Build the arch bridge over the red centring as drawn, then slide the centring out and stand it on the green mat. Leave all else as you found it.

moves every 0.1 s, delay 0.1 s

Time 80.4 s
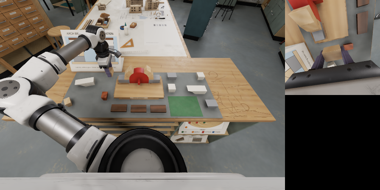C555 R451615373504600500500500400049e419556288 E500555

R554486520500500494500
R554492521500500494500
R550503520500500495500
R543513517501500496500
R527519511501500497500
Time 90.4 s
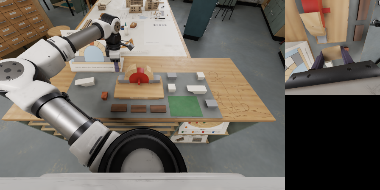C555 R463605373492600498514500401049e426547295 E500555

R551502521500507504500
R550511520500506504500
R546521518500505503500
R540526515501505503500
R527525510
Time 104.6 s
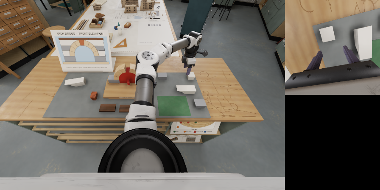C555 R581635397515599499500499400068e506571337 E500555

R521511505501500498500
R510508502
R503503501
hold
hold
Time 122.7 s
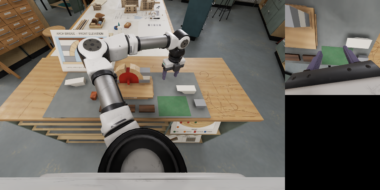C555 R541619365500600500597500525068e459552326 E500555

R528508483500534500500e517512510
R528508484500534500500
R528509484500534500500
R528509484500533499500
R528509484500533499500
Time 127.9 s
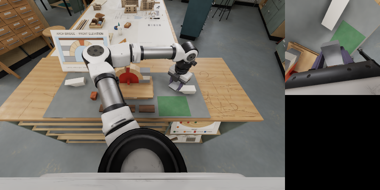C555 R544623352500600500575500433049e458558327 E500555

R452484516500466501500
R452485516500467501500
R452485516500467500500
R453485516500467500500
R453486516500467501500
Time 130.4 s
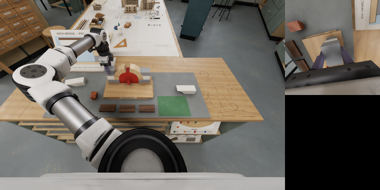C555 R442624387499600499500501600049e426555299 E500555

R500500500
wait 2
R501501500
R502503500
R503505500
R503505500
R503505500
R502506500
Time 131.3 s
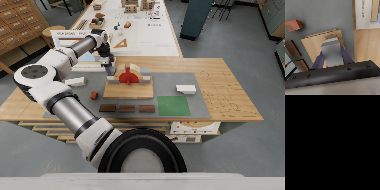C555 R443626387499600499500501600049e426556299 E500555

R501505500
R501504500
R500502500500500500515
hold
hold
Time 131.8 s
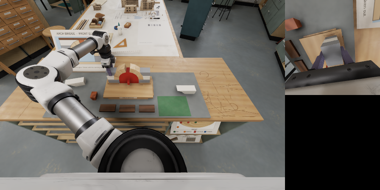C555 R444628387499600499500501600049e426557300 E500555

hold
hold
hold
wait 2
R500494500
R500485499500500500504
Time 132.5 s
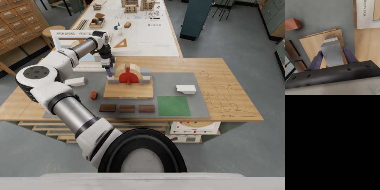C555 R444628387499600499500501600064e426557300 E500555

R499472498
R498462496500500502500
R494460490500500505500
R490468483500500508500
R484488474500500511500
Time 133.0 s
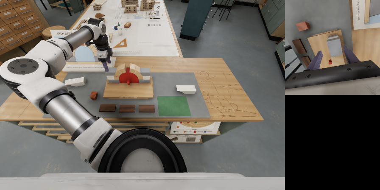C555 R442613384495600499500501600068e427549297 E500555

R479507468500501512500
R476523464500501514500
R476530463499500515500e486504476
R478533464499500516500e485514479
R478534466500500516500e487512481
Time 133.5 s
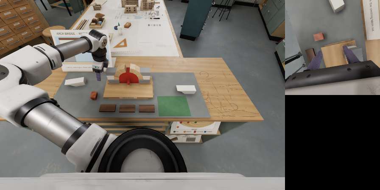C555 R431620367471596500501501600068e421543285 E500555

R478534468500500514500
R479533471500500512500
R482530478500500509500
R487524486500500506500
R491515493
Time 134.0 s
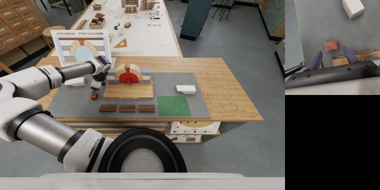C555 R421636353452587500501500600068e417548277 E500555

R495508497
R497503499
hold
R500500500
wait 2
R499504500
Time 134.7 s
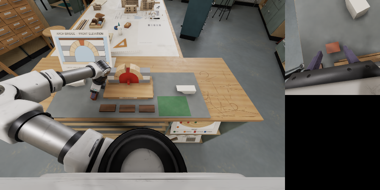C555 R419639351450587500501500600068e416550277 E500555

R497510500500500501500
R494518500
R492523500
R492522500
R494516500
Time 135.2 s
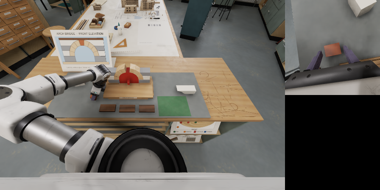C555 R417647351450586500501501600068e415553278 E500555

R497509500
R499505501
hold
R500501500
hold
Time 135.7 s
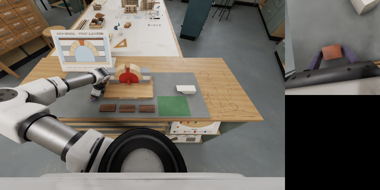C555 R415651352450586500501500600068e415557278 E500555

R500500500501500500472
hold
R500500500500500500500
hold
hold
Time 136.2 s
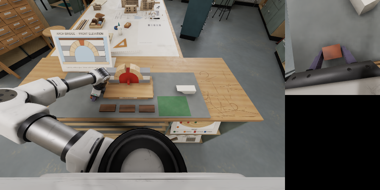C555 R415651352450586500501500600051e415557278 E500555

hold
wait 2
R501493500
R502484501
R507470505
R513459508
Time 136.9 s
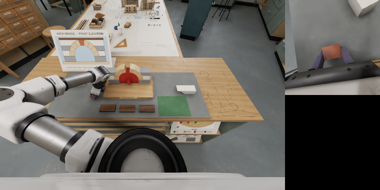C555 R416647352450586500501500600049e415555278 E500555

R521454512
R526454516
R530456519e509492515
R531457520e509496517
R533461520e513492521
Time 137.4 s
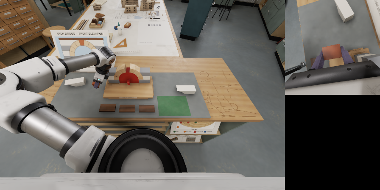C555 R428624359450586500501500600049e419545281 E500555

R535462522e518486525
R538465523e520488527
R540468524
R542474526
R545481527
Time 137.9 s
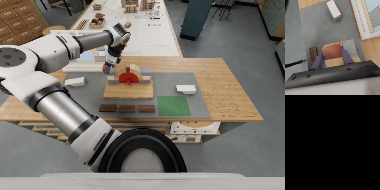C555 R447605371450586500501500600049e428540294 E500555

R546491528
R546501528500500500500
R540515525
R532525520e525511526
R518527512
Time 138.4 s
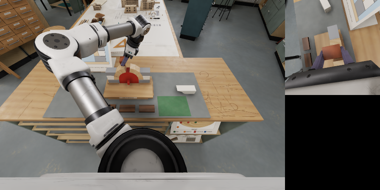C555 R469606384450586500500501600049e444541312 E500555

R508521505
R502514501
R501508500
hold
hold
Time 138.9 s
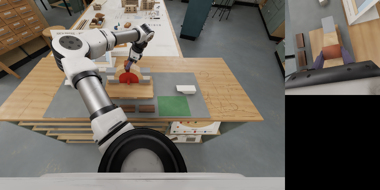C555 R473614387450586500500500600049e448545317 E500555

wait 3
R499501500
R499504500
R499506500499499499500
R500506500
R500506500
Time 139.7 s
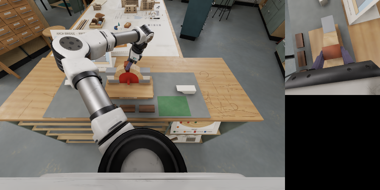C555 R473615387450587500500501600049e448546317 E500555

R500506500
R500505500
R500504500
R500503500500500500515
hold
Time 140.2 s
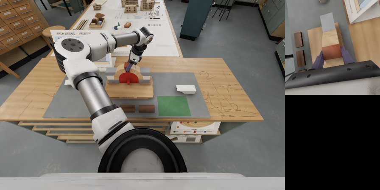C555 R473618387450587499500501600049e448548318 E500555

hold
hold
hold
hold
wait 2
R501493500
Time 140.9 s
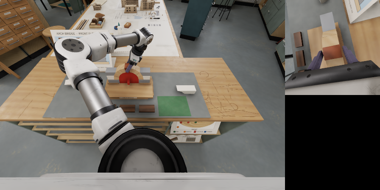C555 R473618387450587499500501600064e448548318 E500555

R501485500
R494477500
R483475500500499500504
R467482499500498499500
R454494498500498498500
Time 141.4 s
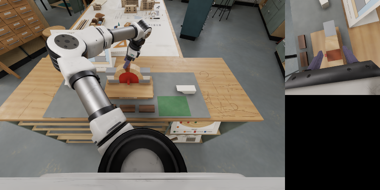C555 R468609387450587499499501600064e447544316 E500555

R447505497500497498500
R447510498500496497500
R448514498500496497500
R448516498501496497500
R448517498501496498500
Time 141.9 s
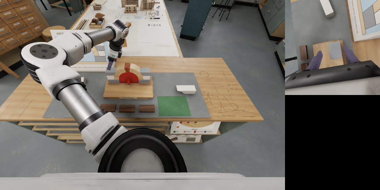C555 R442613385455589496493501600068e436545306 E500555

R449518498501496497500
R450519498501496497500
R449519498501495497500
R449519498500495497500
R450519499501496497500
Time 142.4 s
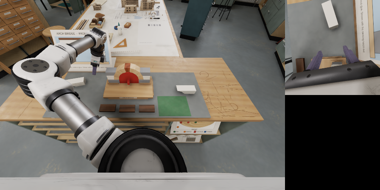C555 R416622384460592493485501599068e428552300 E500555

R450520498501496498500
R450521498501496498500
R451522498501497498500
R454522498501497498500
R462520498
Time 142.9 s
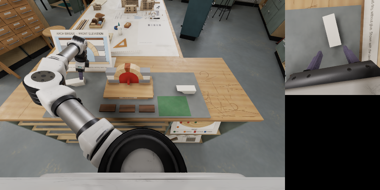C555 R390633383465593492478501598068e426562300 E500555

R473517499501499499500
R484512500
R492507500
R497503500
hold
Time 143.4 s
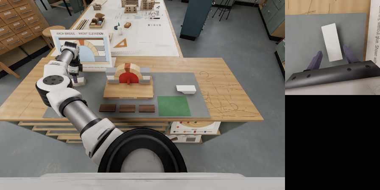C555 R380639383467594492477500597068e427569303 E500555

hold
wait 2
R499507501500499500500
R497515501
R495522500
R494522500
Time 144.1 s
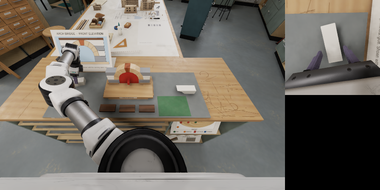C555 R379642383467594492476500597068e428572304 E500555

R496517499
R498510500
hold
hold
hold
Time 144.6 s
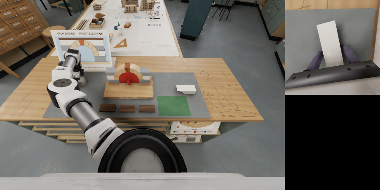C555 R377650383467594492476500597068e429576305 E500555

R500500500500500500472
hold
hold
hold
hold
hold
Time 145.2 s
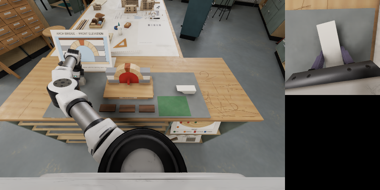C555 R377650383467594492476500597049e429576305 E500555

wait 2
R501492500
R504484500500501500500
R511474502500508500500
R518469502500517500500
R522470503500526500500
R522475503499532500500
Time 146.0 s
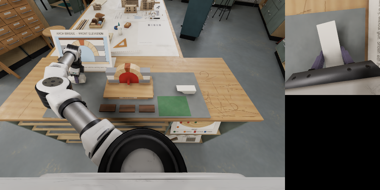C555 R382641383466594496487500599049e425569300 E500555

R523480504499534500500
R523482505500534499500
R522485504500534499500
R521486504500535499500
R522487503500535500500
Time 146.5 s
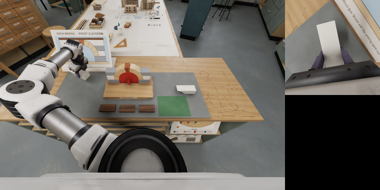C555 R393630385469594515544501590049e419560288 E500555

R522487503500534500500
R522488503500534500500
R521488503500534499500
R522489503500534499500
R521489502500534500500
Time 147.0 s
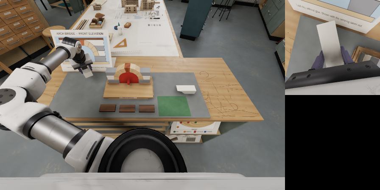C555 R404624387483594529588501547049e415559280 E500555

R522490502500534500500
R522490501500534500500
R522490500500535500500
R522489500500535500500
R523490500499534499500
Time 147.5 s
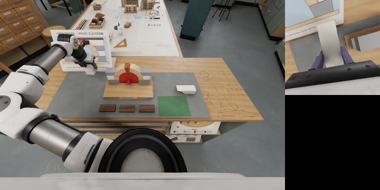C555 R416619388503594534599501488049e414561278 E500555

R524491500499534499500
R524490500500534500500
R524490500501534500500
R525491499500534500500
R526492499500535500500
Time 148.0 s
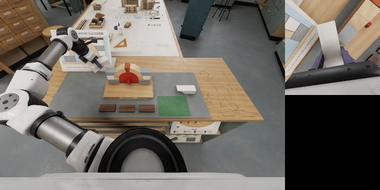C555 R427614388522594525575500434049e416564283 E500555

R527493499500535500500
R528494499500534500500
R530498498500533500500
R528503498500530500500
R521509499500522500500
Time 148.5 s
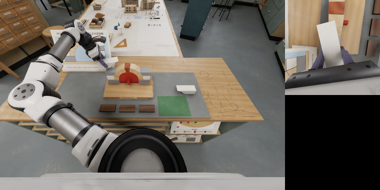C555 R442611387533594508523500403049e421565293 E500555

R513512500500514500500
R506511500500507500500
R503506500
R501502500
hold
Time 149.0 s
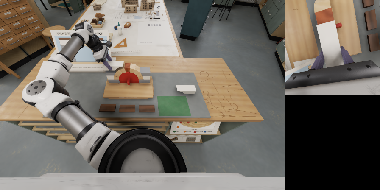C555 R448615387534594500500500400049e423568297 E500555

hold
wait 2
R500501500
R500503500
R500505500
R501505500
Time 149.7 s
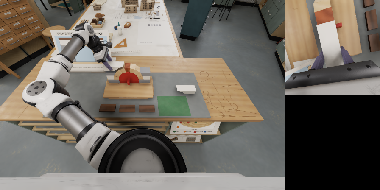C555 R448616387534594500500500400049e423568297 E500555

R501505500
R501505500
R500504500
R500503500
R500502500500499500515
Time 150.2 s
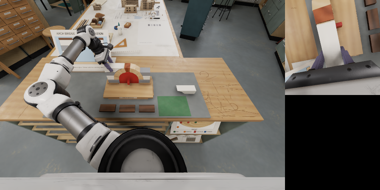C555 R449619387534594500500500400049e423570297 E500555

hold
hold
hold
hold
hold
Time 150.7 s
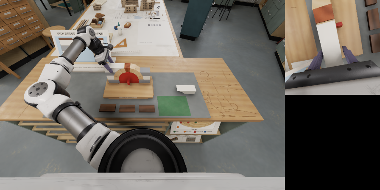C555 R449619387534594500501500400064e423570297 E500555

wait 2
R499492500
R500484499500500500504
R508472498
R520466495499501501500
R535469493499501502500
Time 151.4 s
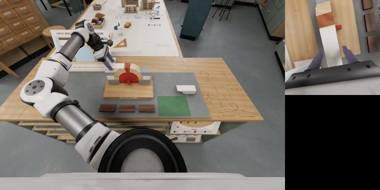C555 R451611386534594500501500400067e423567297 E500555

R547480492500500503500
R553493491500500503500
R554501491500500503500
R554506491500500503500
R554508491500500504500
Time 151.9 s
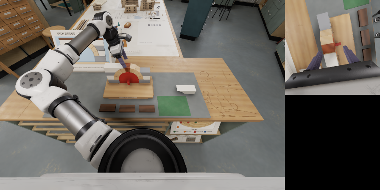C555 R475605382528596500501500400068e425560298 E500555

R554511491500500504500
R554513491500500504500
R553514492500501504500
R553515492500501504500
R553515492500500505500
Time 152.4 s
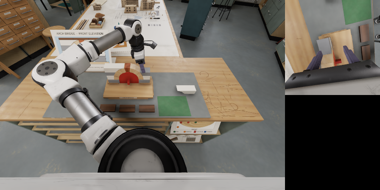C555 R503611377521598500500500400068e432558307 E500555

R553516491500500505500
R552517492500500505500
R552518492500500504500
R552517492500500504500
R552517492500500504500
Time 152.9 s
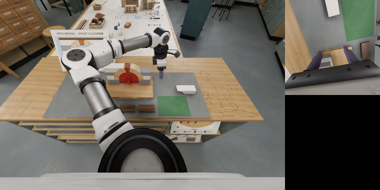C555 R530620373512599500500500400068e447557320 E500555

R552517492500500504500
R553518492500500504500
R552519492500500504500
R552519492501500504500
R551520491501500504500
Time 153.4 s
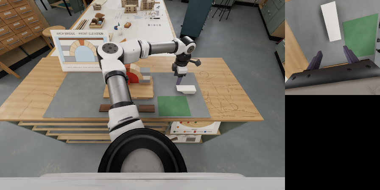C555 R556629369504600499500499400068e470559332 E500555

R549521492500500503500
R540520494500500502500
R529518495
R517513497
R509507499
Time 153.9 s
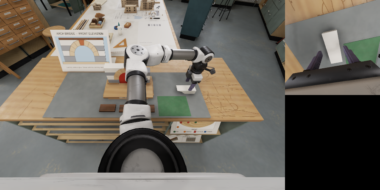C555 R577639366500600499500499400068e492564337 E500555

R503503500
hold
hold
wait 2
R500507499500501501500
R500514499
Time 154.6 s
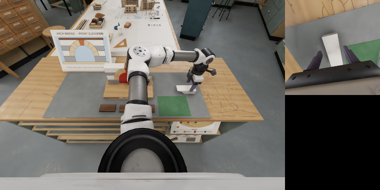C555 R578640366500600500500500400068e494565337 E500555

R500521499
R500521500
R500516500
R499509500
R500504500
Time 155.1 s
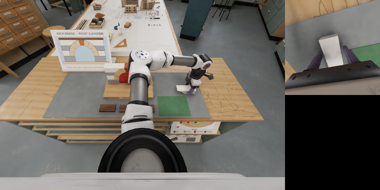C555 R578649365499600500499500400068e496570337 E500555

R500501500
hold
R500499500500500500472
R500500500
hold
hold
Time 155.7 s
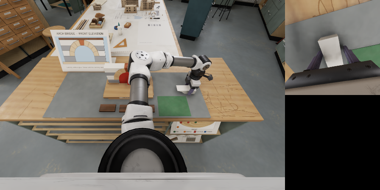C555 R578650365499600500499500400061e496570337 E500555

hold
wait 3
R498492501
R494483502
R483472505
R470466508
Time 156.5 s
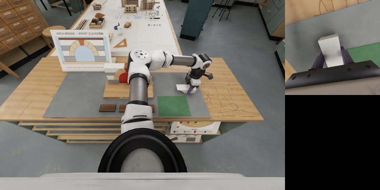C555 R577647366499600500499500400049e494568337 E500555

R459464512
R453467513
R450472515
R448475515
R447477515
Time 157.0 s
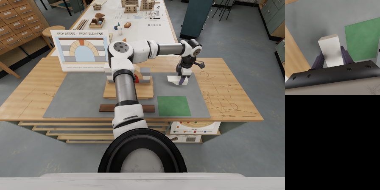C555 R557630371499600500499500400049e476559334 E500555

R447478515
R446480515
R446481516
R446482516
R445483515
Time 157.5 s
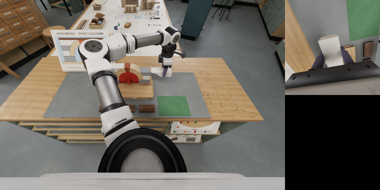C555 R529620379499600500499500400049e458553326 E500555

R446486515
R450490514
R461496511
R474502507
R486505503
